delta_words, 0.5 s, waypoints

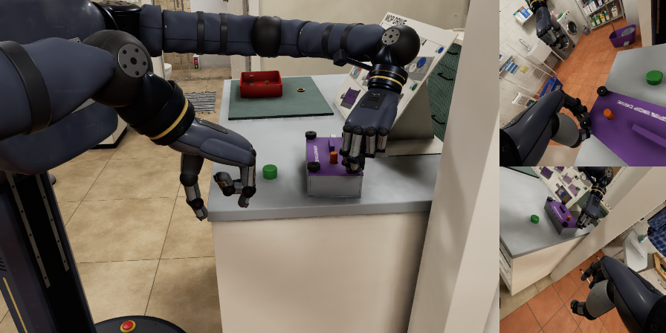R -47 280 449, 0 100 0, 91 0 43, 27, tips 15 17 124, 15 75 125, 6 43 74, -10 41 66, -21 39 59. L 185 337 664, 0 100 0, 61 0 79, 14, tips 15 -31 124, 24 -59 126, 6 -61 125, -10 -43 56, -22 -41 51. Base. Camera 1286, -2 45 89, 100 4 0

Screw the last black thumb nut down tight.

R right 0 close 1t500500500i500500500m500500500l500499499 L left 1 up 1 near 1 cw 12 close 14t500481494i498509497m500510496r499500500l501501501 B500500500
